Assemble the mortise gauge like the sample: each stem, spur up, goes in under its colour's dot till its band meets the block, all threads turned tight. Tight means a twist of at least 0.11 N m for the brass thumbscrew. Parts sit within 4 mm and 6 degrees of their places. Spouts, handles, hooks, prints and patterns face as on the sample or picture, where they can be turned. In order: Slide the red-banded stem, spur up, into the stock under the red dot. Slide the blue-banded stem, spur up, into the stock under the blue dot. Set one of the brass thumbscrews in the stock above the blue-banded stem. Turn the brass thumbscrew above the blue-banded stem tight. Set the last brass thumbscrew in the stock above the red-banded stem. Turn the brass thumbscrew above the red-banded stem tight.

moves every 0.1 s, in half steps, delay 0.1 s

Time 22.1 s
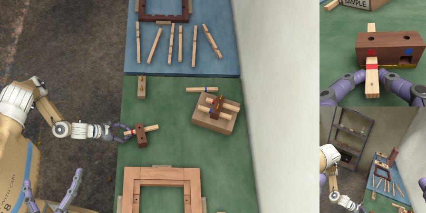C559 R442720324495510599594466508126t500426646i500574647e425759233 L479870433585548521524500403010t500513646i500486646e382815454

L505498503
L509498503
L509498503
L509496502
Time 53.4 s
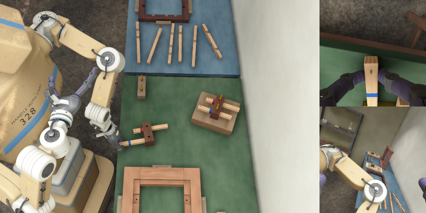C559 R444725407506510599594466498126t500426646i500574647e419764321 L471870420529596501480505598010t500512645i500485646e465770458

L535498510t500479490i500535479
L536498510t500480490
L539496511i500534480
L539496511e505490509
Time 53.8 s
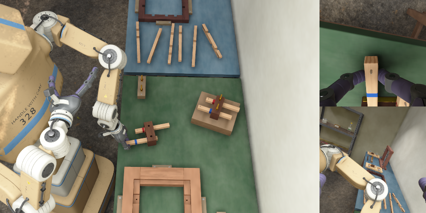C559 R444725407506510599594466498126t500426646i500574647e419764321 L480870421529596502479505598010t500512645i500485646e467770462

L534496509e504494507
L530496508e503502503
L517498507
L510496505
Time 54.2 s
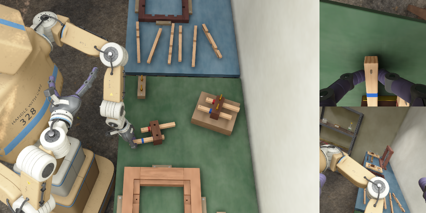C559 R444725407506510599594466498126t500426646i500574647e419764321 L486870423529596502480504598011t500512645i500485646e467769463

hold
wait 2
Lt500490496i500518492
Lt500499500i500501500
Lt500502500i500498500
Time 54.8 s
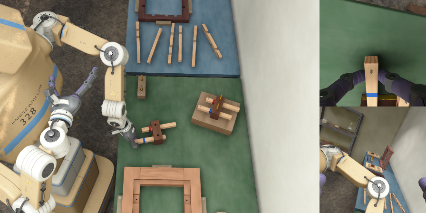C559 R444725407506510599594466498126t500426646i500574647e419764321 L487870423529596501480505598012t500513646i500484646e468769464

L498498501t500503500i500497500
hold
hold
Lt500503500
Lt500503500
